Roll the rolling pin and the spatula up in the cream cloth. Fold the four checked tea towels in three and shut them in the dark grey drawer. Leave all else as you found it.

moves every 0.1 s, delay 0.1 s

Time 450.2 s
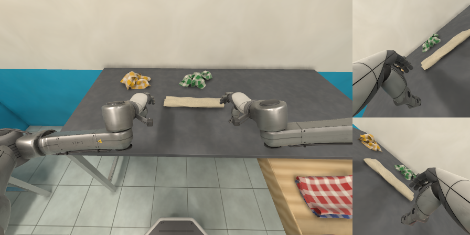C549 R557613363493594533482466592079t511503634i525598635m507598635r489599632e643548288 L469612362506594534485534407079t511497633i525401635m507402635r488401631e377588299 E500548

B538516502
B531513502
B523510501
B515506501
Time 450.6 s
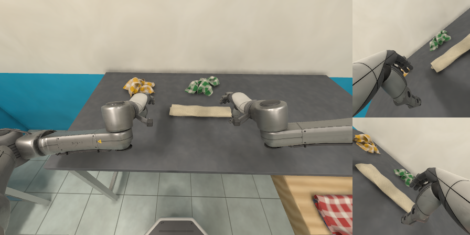C549 R557612363494594533482466592079t511503634i525598635m507598635r489599632e643548288 L469612362506594533485534407079t511497633i525401635m507402635r488401631e378588299 E500548

hold
hold
hold
hold
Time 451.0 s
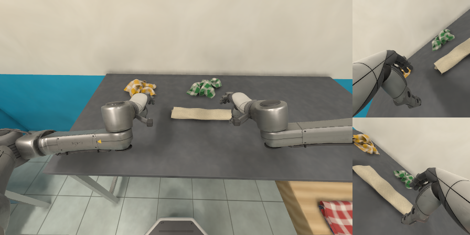C549 R557612363494594533482466592079t511503634i525598635m507598635r489599632e643548288 L469612362506594534485534407079t511497633i525401635m507402635r488401631e377588299 E500548

hold
R501501508498500500500t500501500i500499500m500499500r500499500 L503501510498500500500t500498500i500501500m500501500r500501500
R503501515497501499500t500502500i500498500r500497500 L508502518497500500500t500494501i500502500r500503500
R505503522497501499500t500511500i500493500m500497500 L513503525497500501500t501486500i499506500m500504499
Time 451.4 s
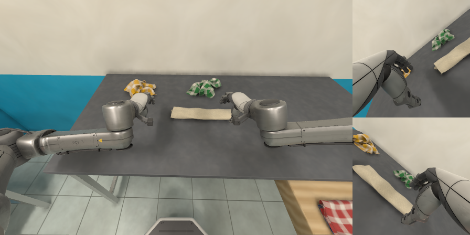C549 R557613365494594533482467593079t511503634i525598635m507598635r489599632e643548289 L470613364505594533485533407079t511496633i525401635m507402635r488401631e378588301 E500548

R506504526497501500500t500502500i500497500 L515503531497500501500t500497500i500502500m500503500r500503500
R507504530497501500500t500502500i500498500m500496500r500497500 L517504536497500500500t499500500i500501500m500501500r500503500e523495522
R508504532497501499500t500504500i500496500r500495500 L518505539497500500500t500502500i500501500m500501500r500502500e526494523
R508504535497501499500t500500499i500498500m500499500r500499500 L519505541497500500500i500501500m499500500r500503500e529495523
